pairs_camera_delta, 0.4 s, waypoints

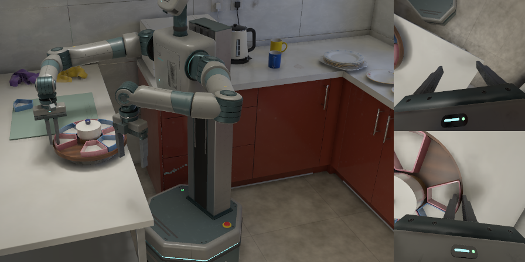R -613 41 2068, 0 88 48, -95 15 -29, 17. L -234 101 1753, 0 88 48, 79 29 -54, 104. Base. Camera 1104, 0 -88 -48

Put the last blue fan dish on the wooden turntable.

R: position x=-20 y=-46 z=+8 rotation rx=+0.4 ry=+0.4 rz=-0.6 | L: position x=+0 y=+0 z=+0 rotation rx=-0.2 ry=-0.1 rz=+0.1 | base forward=+0 left=+0 turn_left=+0.0
